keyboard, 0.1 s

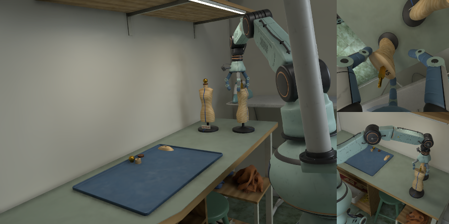R 373 174 1460, -3 100 1, 16 0 99, 94, tips 0 -59 147, 41 24 147, -50 30 146. Base. Camera 419, -2 19 98, 100 9 0

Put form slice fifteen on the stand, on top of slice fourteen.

> x15 middle 0 2 0
